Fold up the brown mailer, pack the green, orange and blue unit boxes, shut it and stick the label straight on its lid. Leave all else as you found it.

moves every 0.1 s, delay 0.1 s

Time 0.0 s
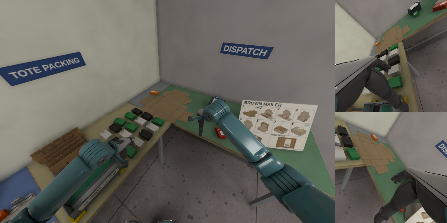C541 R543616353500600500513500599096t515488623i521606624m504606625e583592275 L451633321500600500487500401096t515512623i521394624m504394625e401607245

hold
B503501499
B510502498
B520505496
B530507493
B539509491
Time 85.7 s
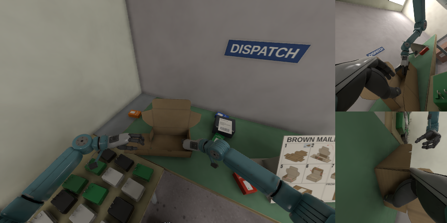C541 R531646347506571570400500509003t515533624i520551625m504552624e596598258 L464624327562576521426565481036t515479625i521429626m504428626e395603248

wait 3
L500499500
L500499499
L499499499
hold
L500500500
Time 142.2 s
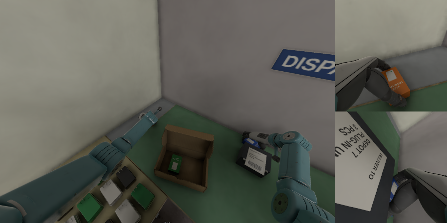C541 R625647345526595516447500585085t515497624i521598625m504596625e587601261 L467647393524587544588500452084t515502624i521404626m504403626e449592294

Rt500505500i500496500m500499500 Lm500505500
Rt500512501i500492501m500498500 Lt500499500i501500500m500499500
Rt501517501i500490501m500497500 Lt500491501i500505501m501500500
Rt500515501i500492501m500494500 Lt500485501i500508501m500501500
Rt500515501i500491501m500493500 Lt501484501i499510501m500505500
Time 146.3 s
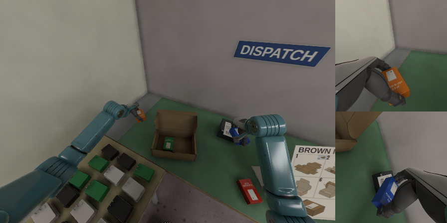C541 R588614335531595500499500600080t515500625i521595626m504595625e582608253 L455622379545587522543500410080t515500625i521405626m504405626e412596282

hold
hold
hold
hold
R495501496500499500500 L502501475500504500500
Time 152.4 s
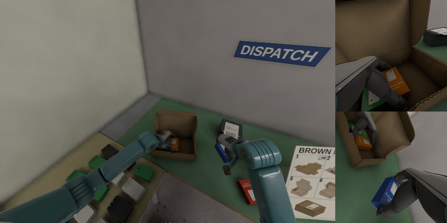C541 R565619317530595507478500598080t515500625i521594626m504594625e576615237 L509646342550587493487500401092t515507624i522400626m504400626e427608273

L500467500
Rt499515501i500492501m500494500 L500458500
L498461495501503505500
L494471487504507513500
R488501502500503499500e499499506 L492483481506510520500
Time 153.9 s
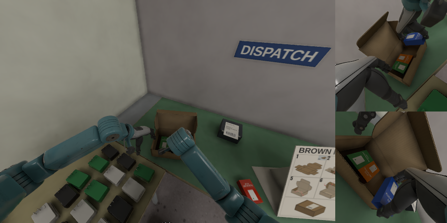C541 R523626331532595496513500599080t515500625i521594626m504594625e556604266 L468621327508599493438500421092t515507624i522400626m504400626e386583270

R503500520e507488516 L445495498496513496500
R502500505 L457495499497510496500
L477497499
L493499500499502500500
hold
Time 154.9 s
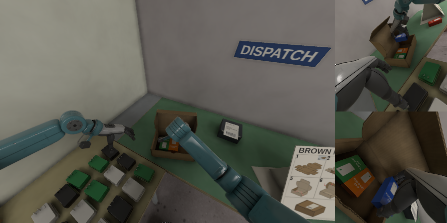C541 R524626339531595495513500599080t515500625i521594626m504594625e558601270 L446619326512598487426500432092t515507624i522400626m504400626e375569263

hold
R500499501
hold
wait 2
R499519501e507500500
R498538501e508503496
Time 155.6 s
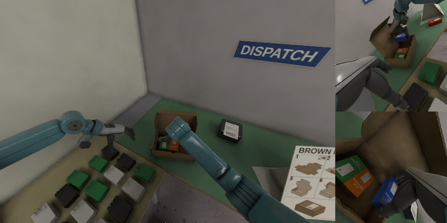C541 R524629340531595496513500599080t515500625i521594626m504594625e559601270 L447619326512598487426500432092t515507624i522400626m504400626e375569263

R500540500
R500532500
R500525500
R500520500
R500511500
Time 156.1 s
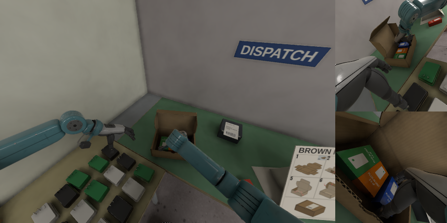C541 R524645340531595495513501599080t515500625i521594626m504594625e559603267 L446619326512598487426500432092t515507624i522400626m504400626e375569263

hold
hold
R500500500t501511501i500494501m499495500 Lt500498500i499502500m500502500
Rt500504500i500498500m500498500 Lt500492500i499508500m500508500
Rt500499500i500501500m500501500 Lt500489500i500511500m500511500
Rt500499500i500501500m500502500 Lt500489500i500510500m500512500
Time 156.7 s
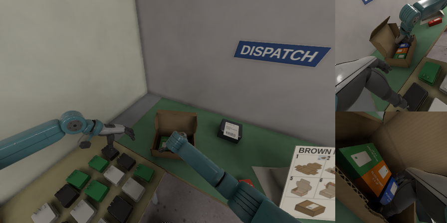C541 R524646340531595496513500599081t515499624i521595626m504595625e558603267 L446619326512598487426500432082t515502625i521405626m504405626e375569263

Rt500499500i500502500m500502500 Lt500490500i500510500m500512500
Rt500498500i500502500m500503500 Li500504500m500502500
Rt500497500i500504500m500503500 Lm500501500
Lt500501500i500500499m500503500
Ri500501500m500503500 Lt500498500i500503500m500505500
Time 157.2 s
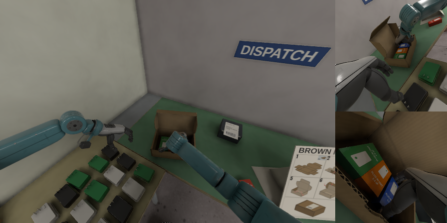C541 R524646340531595496513500599089t515495624i522600626m504599625e558603267 L446619326512598487426500432061t515490625i521415626m504414626e375569263

Rt500499500m500502500 Lt500497500i500504500
Li500504500
Ri500501500 Lt500500499i500501500
Lt500494499i500504499m500503499
Lt500499500i500501500m500501500
R500498500 L503497500499499500500t500499500
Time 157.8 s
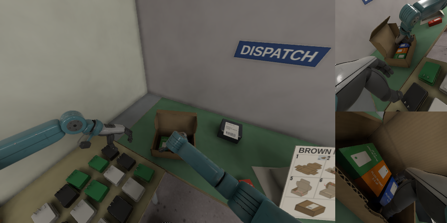C541 R524646340531595496513500599092t515493624i522601626m504601625e558603267 L446619326512598487426500432051t515486624i521421625m504420625e375569263

R500486500 L516484501497493499500m500499500
R500471500 L530470503494486497500
R500459500 L536463503493483497500
R500455497500498502500e507492509 L537462503492483497500
R498466484500492510500 L537462503492482496500
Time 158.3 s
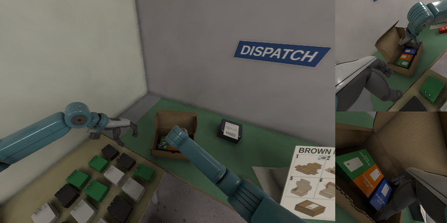C541 R523633340530595496513500599092t515493624i522601626m504601625e560601270 L459606327518597482441496419052t515486624i521420625m504420625e382574273

R499481471501486517500 L537462503492482496500
R507491462505485519500 L538463506493483497500
R519494461510489516500 L539466511493484497500
R537498468516498507500 L540473519494486497500
R551500476522508500500 L539479527495489497500
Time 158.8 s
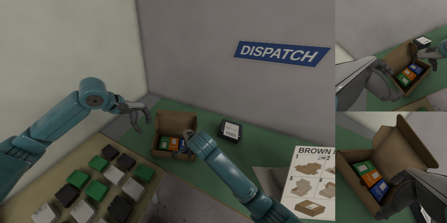C541 R528624324504599511493489599092t515493624i522601626m504601625e582610249 L480587331531592476468487406052t515486624i521420625m504420625e402575294

R558500481525513496500e546500440 L539482532495490498500
R559499487527514495500t500499500e540493443 L538484534496490498500
R557495501527514495500e529491455 L535489537497491498500
R554492514527514495500e516493471 L529496541498493498500
R551490525527514494500e506497486 L520507546499496499500
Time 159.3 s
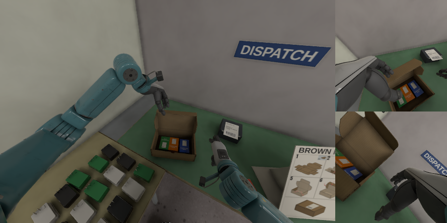C541 R559621321518583553513445582093t515492624i522601626m504601625e600607224 L500578349538589475485479403052t515486624i521420625m504420625e425568307

R548490530526514494500e498501497 L512516546
R544494529526514495500e490505504 L505513530
R538499525524512495500 L500506511
R523501516516507496500 L498501502
R510500507507503499500
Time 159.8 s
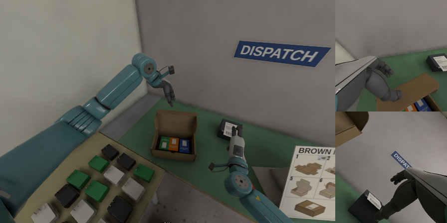C541 R583618336540550577522413545093t515492624i522601626m504601625e596609225 L505583364539589475486479403052t515486624i521420625m504420625e432566308

R503500502502502500500
R501500500501501500500
hold
hold
Rt500503500i500498500m500497500 L502507500
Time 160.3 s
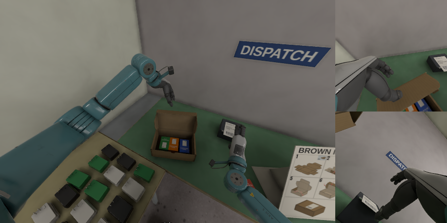C541 R584618337541547578522412541093t515492624i522601626m504601625e596609226 L505583364539589475487479403052t515486624i521420625m504420625e432566308

Rt500509500i500492500m500491500 L504515501
Rt500512500i500489500m500488500 L506518501
Rt500511500i500490499m500488500 L505518500
Rt500511500i500490500m500488500 L502518492
Rt500512500i500489500m500488500 L499519484
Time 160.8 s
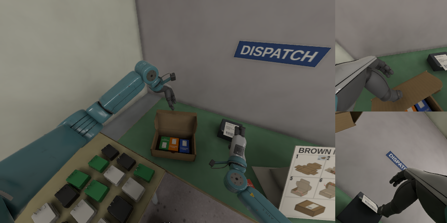C541 R584618337541547578522412541068t515505625i521588625m504588625e596609226 L507590364539589475487479403052t515486624i521420625m504420625e432571307

Rt500511500i500488500m500488500 L497519481
Rt500510500i500489500m500488500 L497520480
Rt500510500m500495500 L497522481t499500500
Ri500494500m500495500 L498523482500500500500e487514490
Rt500503500i500496500 L498523483502500500500
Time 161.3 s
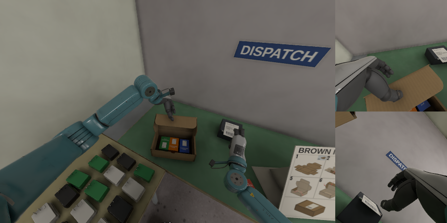C541 R584618337541547578522412541037t515521625i521573626m504572625e596609226 L506601353540589476487479403053t516487624i521420625m504420625e426579302

Rm500499500 L497523482505500499500t498499500
Rt500505499i500495499m500497499 L497523480510500499500
Rt500501500i500499500m500499500 L497521479515500498500t498497500
Rt500501500 L497518480518500498500
L497518482519500498500
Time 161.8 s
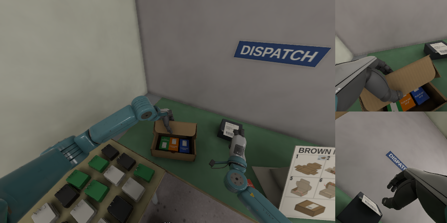C541 R584618337541547578522412541028t515525624i521568625m504569625e596609226 L504611344542590491487497401054t516488624i521420625m504419625e416589291

L498518484519500497500t498497500
L498518486519500497500t498496501
L498519487519500498500e489520470
L498520488519500498500t498496500m499502500e491519470
L498520488512500498500e494515474
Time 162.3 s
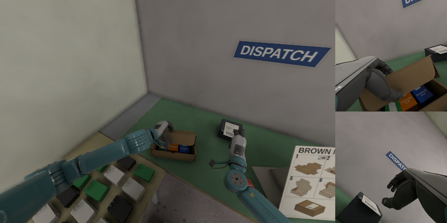C541 R584617337541547578522412541029t515525624i521569626m504569625e596609226 L504619337546586523487532406053t515487625i521420625m504418625e410600276

L499519488e497509483
L500513491493499501500i500501500m500502501
L501507494484500503500t501494500i500504500m500504500
L502503497480500503500t502493499
L502502499480500503500
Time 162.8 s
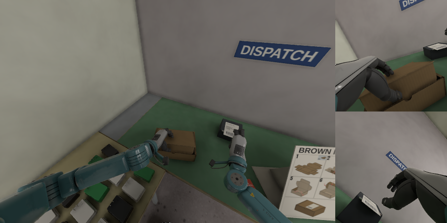C541 R584617337541547578522412541029t515525624i521569626m504569625e596609226 L503625332545587518487526404054t514487625i521422625m504414626e410600276

L501502500480501503500t501494499i500503499m500507499
L500504501480501503500t501493499i500503499m500508499
L500508501480500503500t501495500
L501511501481500502500t500506501i500494501m500502500
L501507501488500501500
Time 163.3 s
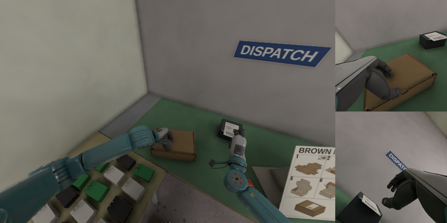C541 R584617337541547578522412541029t515525624i521569626m504569625e596609226 L504628330540590485487490401041t515479624i521426625m504421625e415595285

hold
hold
hold
R503518507 L497484503501505501500t500496500i500503500m499501501e495489509
R506534514 L494468507503511502500t500494500i500509500m500507501e492480515
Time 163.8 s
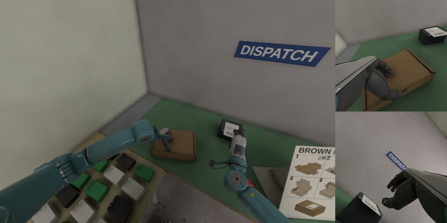C541 R584618337541547578522412541029t515525624i521569626m504569625e595610227 L503628330539589478486483403051t515486625i521420626m504420625e415593287

R507534517 L491471513507518502500i500510500m500510501e489478514
R507524517 L489485516509524503500t500495500i500506500m500505500
R508513516 L487493517509527504500t500495500i500503500m500504500
R508504516499500500500 L487495518510527504500t500495500
R508500515 L486496517510527504500t500498499i500503499
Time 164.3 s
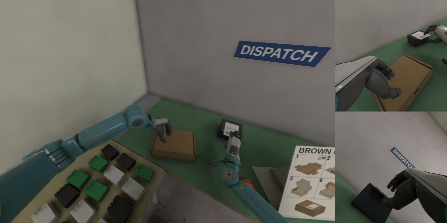C541 R589631346541547578522412541029t515525624i521569626m504569625e592610235 L497618338525594478450494414034t515479625i521430626m504429626e409583293

R508500514 L486496517510528504500t500493498i500505499m500503499
R505500509 L486497517510528504500t500499500i501500500m500501500
L487497517510528504500i500498501
L486497516510527504500i500498500
L486497516510527504500
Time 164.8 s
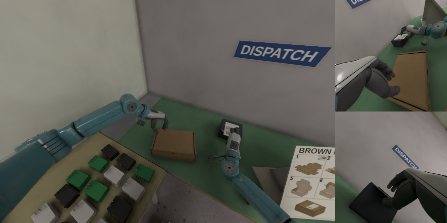C541 R591631351541547578522412542029t515525624i521569626m504569625e592610238 L489616347509599487414501449030t515475624i521431626m504431626e409576297

L486497516510528505500
L487497515509526504500
L493498509506516502500
L497499503503506501500
hold
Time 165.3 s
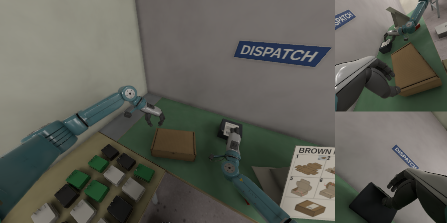C541 R591631351541547578522412542029t515525624i521569626m504569625e592610238 L483615355501600500401501487030t515476625i521431625m504431626e413573300

L500500500
Rt500503500i500496500m500497500
Rt500505500i500494500m500495500
Rt500505500i500494500m500495500
Rt500505500i500494500m500495500
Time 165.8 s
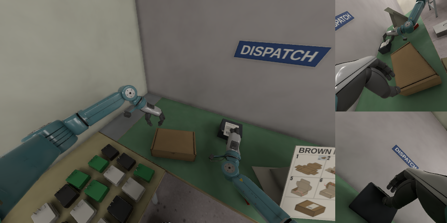C541 R591631351541547578522412542021t515529624i521564626m504565625e592609238 L483615355500600500401500487030t515476625i521431625m504431626e413573300

Rt500504500i500494500m500495500
Rt500504500i500494500m500495500
Rt500505500i500493500m500495500
Rt500505500i500493500m500495500
Rt500505500i500494499m500495500
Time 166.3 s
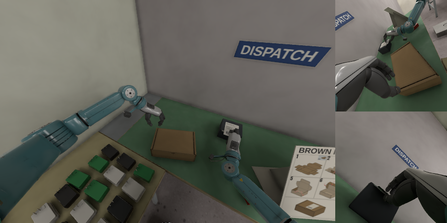C541 R591631351541547578522412542006t515535625i521555626m504557625e592609238 L483615355500600500401500487030t515476625i521431625m504431626e413573300

Rt500505500m500495500
Rt500503500m500495500
Rt500505498i499495499m500499499
R501499501t501511496i499491497m500499498
R500493500t502516494i498488495m500497497
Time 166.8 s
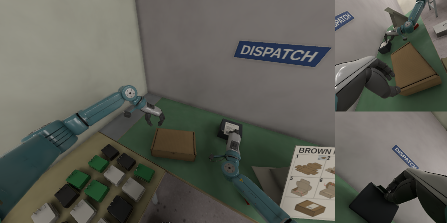C541 R591631351541547578522412542000t515538624i521551626m504553625e592609238 L483615355500600500401500487030t515476625i521431625m504431626e413573300

R500486500i499489495
R500481500i499489496m500496499
R500478500t502514495
R499474499
R498470498m501496498
